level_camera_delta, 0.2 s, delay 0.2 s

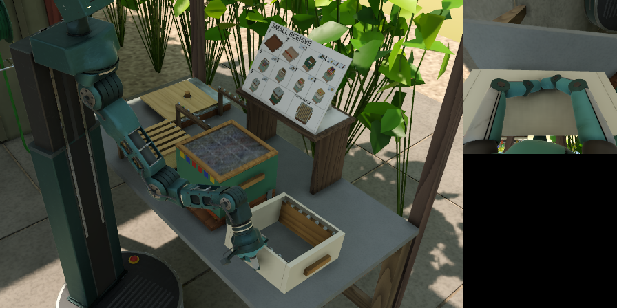R 80 1249 1103, 21 96 21, -26 -15 95, 17, tips 0 -6 142, 9 5 146, -29 17 153. Base. Camera 1360, 1 61 80, 100 -1 0

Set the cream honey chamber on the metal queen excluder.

R521486509511527487485t500508496i479488482m544474469 B500500500
